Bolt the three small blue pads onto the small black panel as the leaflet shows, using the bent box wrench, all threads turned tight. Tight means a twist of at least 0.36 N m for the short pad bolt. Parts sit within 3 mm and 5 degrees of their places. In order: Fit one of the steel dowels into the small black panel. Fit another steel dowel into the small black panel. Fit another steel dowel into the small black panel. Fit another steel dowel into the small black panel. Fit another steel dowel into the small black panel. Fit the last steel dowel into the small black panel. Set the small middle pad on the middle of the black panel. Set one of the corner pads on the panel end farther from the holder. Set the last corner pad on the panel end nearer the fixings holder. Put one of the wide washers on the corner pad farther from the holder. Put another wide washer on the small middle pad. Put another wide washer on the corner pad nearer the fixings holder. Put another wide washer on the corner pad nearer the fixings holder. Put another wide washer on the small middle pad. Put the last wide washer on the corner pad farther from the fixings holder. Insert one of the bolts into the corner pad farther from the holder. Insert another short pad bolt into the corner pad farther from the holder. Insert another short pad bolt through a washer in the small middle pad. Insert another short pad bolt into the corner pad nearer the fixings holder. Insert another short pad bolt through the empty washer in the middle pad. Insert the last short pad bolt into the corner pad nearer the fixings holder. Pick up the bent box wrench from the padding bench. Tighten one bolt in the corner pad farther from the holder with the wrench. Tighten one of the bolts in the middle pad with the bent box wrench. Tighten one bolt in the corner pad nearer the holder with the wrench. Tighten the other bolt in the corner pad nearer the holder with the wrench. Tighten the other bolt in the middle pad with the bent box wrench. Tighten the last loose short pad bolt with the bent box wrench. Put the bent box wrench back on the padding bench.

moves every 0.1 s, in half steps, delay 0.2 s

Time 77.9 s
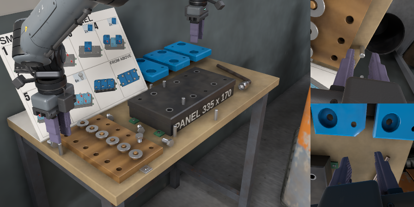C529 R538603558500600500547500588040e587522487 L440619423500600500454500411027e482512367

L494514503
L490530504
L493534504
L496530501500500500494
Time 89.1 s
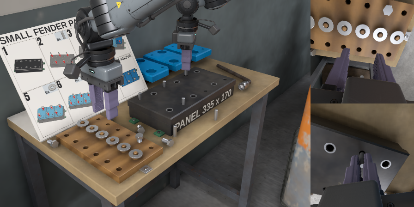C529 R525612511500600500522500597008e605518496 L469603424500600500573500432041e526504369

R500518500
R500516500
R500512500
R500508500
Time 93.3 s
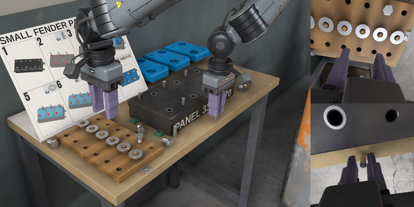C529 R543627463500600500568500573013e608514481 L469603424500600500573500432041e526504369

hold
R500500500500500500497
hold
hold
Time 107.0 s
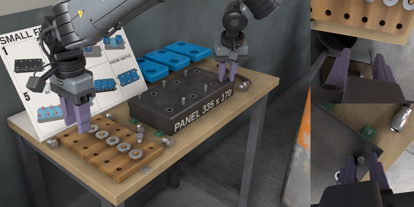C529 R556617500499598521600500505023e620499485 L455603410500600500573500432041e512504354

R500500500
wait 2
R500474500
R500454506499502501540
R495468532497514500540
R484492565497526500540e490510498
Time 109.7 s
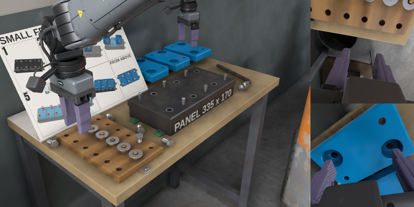C529 R533615589500600500541500409094e560521513 L455603410500600500573500432041e512504354

R504536502
R500530500501500501460
R500518500500500500460
R500504500500500500460
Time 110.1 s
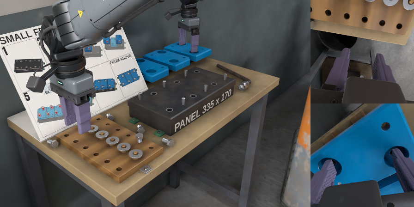C529 R533623589500600500540500409094e559520517 L455603410500600500573500432041e512504354

R500498500500500500460
R501500499500500500490
R500500500500500500490
R500500500500500500490
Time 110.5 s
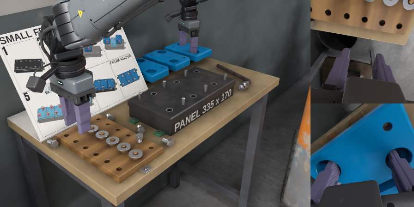C529 R533623589500600500540500409082e559520518 L455603410500600500573500432041e512504354

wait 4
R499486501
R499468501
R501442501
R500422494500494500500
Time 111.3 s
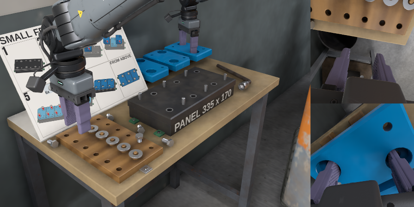C529 R533622589500600500540500409082e560521515 L455603409500600500573500432041e512504354

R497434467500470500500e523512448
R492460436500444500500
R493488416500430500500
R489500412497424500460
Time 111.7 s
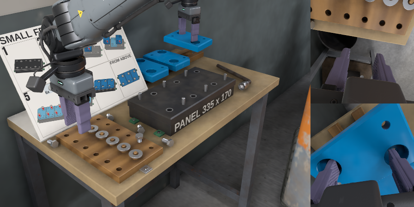C529 R533607584500600501554501416083e565523504 L455603410500600500573500432041e512504354

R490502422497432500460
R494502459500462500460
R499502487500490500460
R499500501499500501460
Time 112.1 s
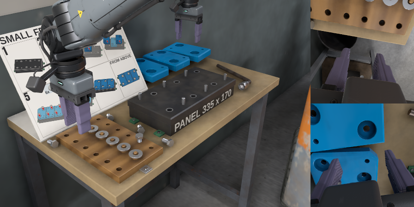C529 R531606567500600501588500453071e572524495 L455603410500600500573500432041e512504354

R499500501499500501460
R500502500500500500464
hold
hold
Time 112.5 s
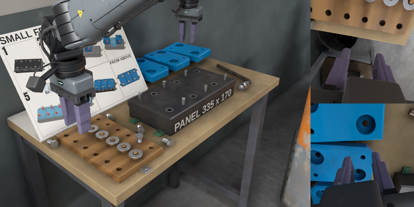C529 R531606567500600501589501455022e572524495 L455603410500600500573500432041e512504354

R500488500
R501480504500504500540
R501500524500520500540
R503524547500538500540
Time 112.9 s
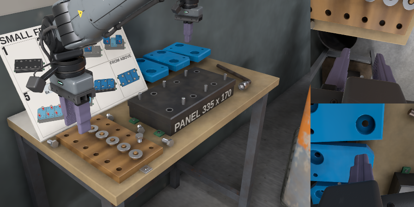C529 R531605567500600501589501454000e571524494 L455603410500600500573500432041e512504354

R504536565500552500540
R503542571500558500540
R504536562500550500540
R503526547500538500540
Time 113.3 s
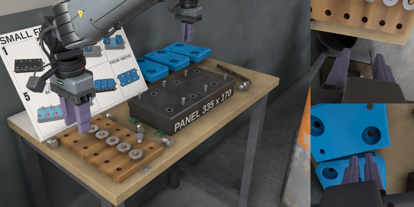C529 R531611578500600500570500429026e565523505 L455603410500600500573500432041e512504354

R502514526500520500540
R501504507501506499532
hold
hold
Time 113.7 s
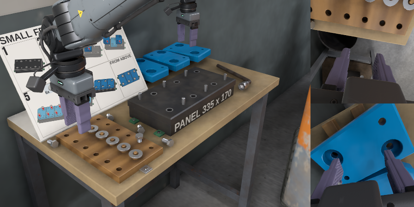C529 R532615587500600500552500414084e561522511 L455603410500600500573500432041e512504354

R499518501
R500534500
R500536500
R501530501499500501460
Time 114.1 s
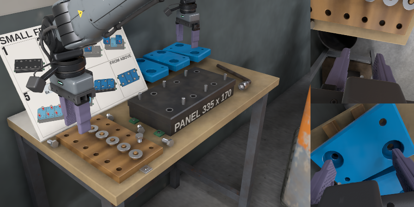C529 R532618586500600500552500414094e561521513 L455603410500600500573500432041e512504354

R500516500500500503460
R500504500501500501460
R500502497500500500460
R500500500500500500490
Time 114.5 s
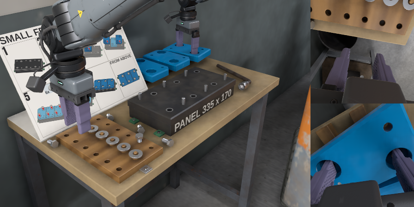C529 R532623587499600500552500414083e560520515 L455603410500600500573500432041e512504354

R500500500500500500490
R500500500500500500490
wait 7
R499500499
hold
hold
hold
R500488500
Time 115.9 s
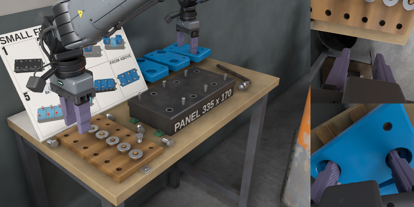C529 R532623586499600500552500414082e560521515 L455603410500600500573500432041e512504354

R500470500
R505444506
R508424503500496500500
R505432476500474500500e521510455
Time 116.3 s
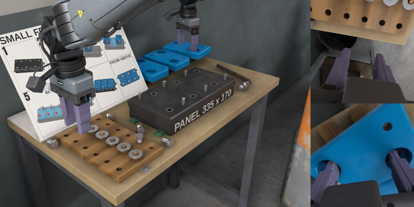C529 R532617586499600500552501414082e561522511 L455603409500600500573500432041e512504354

R495454442500450500500
R487478422499436499500
R480492414499430499500
R483498415500428500500
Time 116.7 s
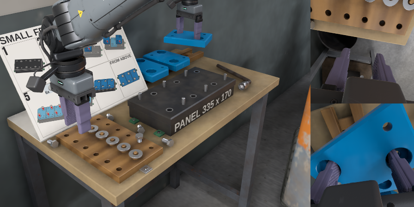C529 R532606575500600500577500436082e567524500 L456603409500600500573500432041e512504354

R489502415500426500500
R490502413500426500500e555490476
R490500416499426501500
R490500416499426501500
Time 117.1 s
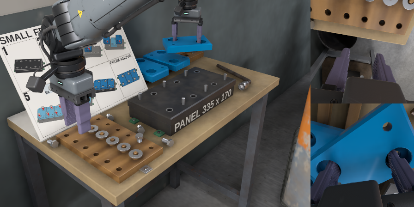C529 R529606556500600501599500487082e578523491 L455603409500600500573500432041e512504354

R490500416500426500500
R490500416500428500500
R490500416500428500500
R490500416499428499500
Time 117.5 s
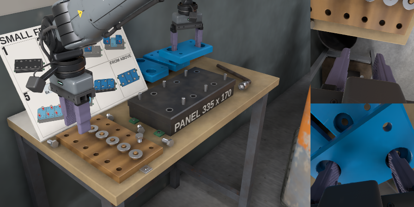C529 R527606537500600500590500543082e591518491 L455603410500600500573500432041e512504354

R490500416499428499500
R490500416499426501500
R491498415499426501500
R490498416500428500500
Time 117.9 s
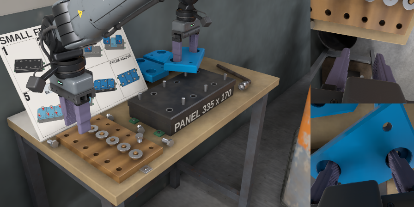C529 R525607518500600500552500585082e600513499 L455603410500600500573500432041e512504354

R487498416500428500500
R490498416500428500500
R491500418500430500500
R493500425500436500500
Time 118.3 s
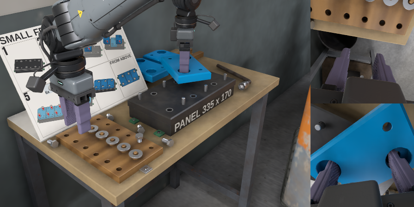C529 R522607499500600501498499600082e600511510 L455603410500600500573500432041e512504354

R494498438499446499500
R497498465499470499500
hold
hold
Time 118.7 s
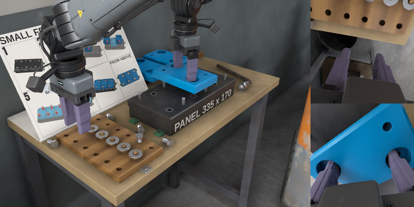C529 R521607486500600500460500592082e595511516 L455603409500600500573500432041e512504354

R500498500500500500500
hold
hold
R500502503
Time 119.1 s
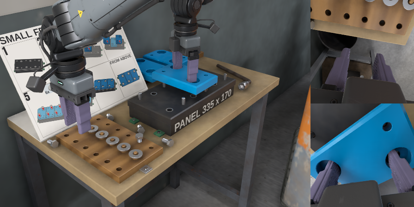C529 R521607486501600500460500591082e595512516 L455603410500600500573500432041e512504354

R501508501499502501500
R500512500
R501512501
R500512500
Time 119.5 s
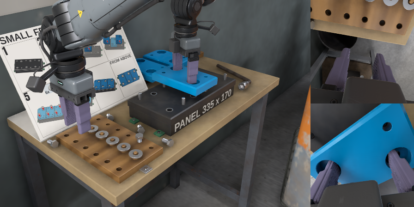C529 R522609486500600500461500592082e594512516 L455603410500600500573500432041e512504354

R500512500
R500512500
R500512500
R499510499
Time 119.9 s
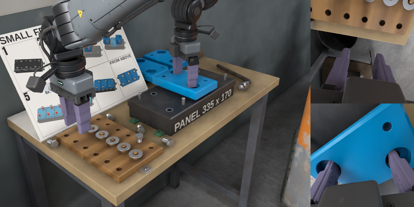C529 R522612486500600500460500592082e593512516 L455603410500600500573500432041e512504354

R499508499
hold
hold
hold
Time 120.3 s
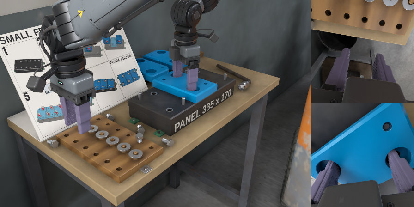C529 R522614486500600500460500592082e592513516 L456603410500600500573500432041e512503354

R499502501500500500512
hold
hold
hold
hold
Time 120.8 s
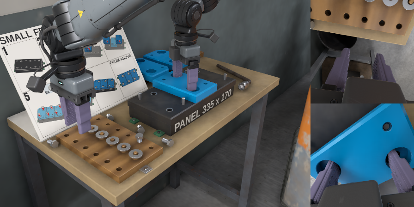C529 R522614486500600500460500592082e592513516 L456603410500600500573500432041e512504354

R500502500
hold
hold
R500486500
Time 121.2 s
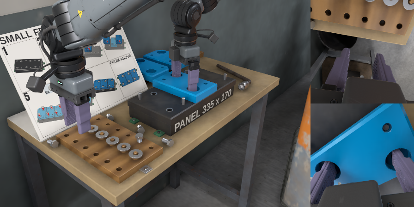C529 R521614486500600500460500592094e592513516 L455603410500600500573500432041e512504354

R497474503
R486470526
R470472556e493502501
R453482582e474512502
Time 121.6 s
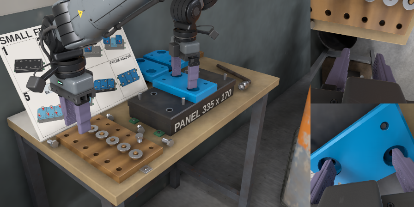C529 R520610489500600500460500592094e593512516 L456603409500600500573500432041e512504354

R440494603e456520503
R437500611500498500500e443520509
R437500611
R436500610
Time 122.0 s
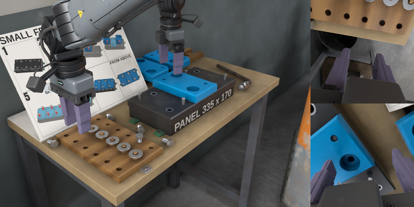C529 R508607510500600500460500592094e584516517 L455603410500600500573500432041e512504354

R436500610
R440504603
R449512592
R467532558
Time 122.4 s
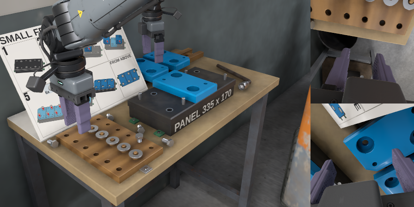C529 R494608534500600499460500591094e568517524 L455603410500600500573500432041e512504354

R486546524
R498534504
hold
hold
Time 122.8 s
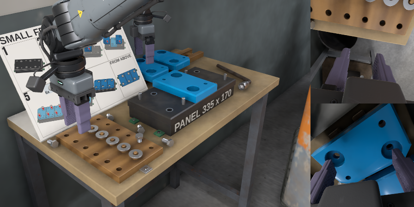C529 R489615542500600499459501591094e559516527 L455603409500600500573500432041e512504354

hold
hold
hold
R501500499
